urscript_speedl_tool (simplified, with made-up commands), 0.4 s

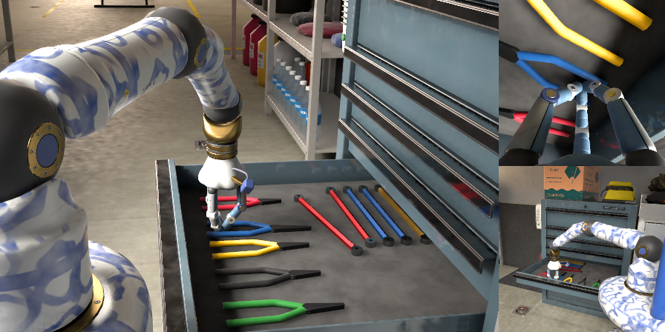R -43 557 1098, 0 100 0, -100 0 -7, 1, tips 0 -7 148, 7 4 148, -8 5 147. Camera 574, 1 36 93, 100 -2 0

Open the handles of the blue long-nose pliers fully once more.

speedl(in_tool([-0.014, -0.020, 0.000, 0.00, 0.00, 0.16]), a=5)
rq_move(234)
set_thumb([0.000, -0.011, 0.001])
set_index([0.012, 0.005, 0.001])
set_middle([-0.011, 0.006, 0.000])
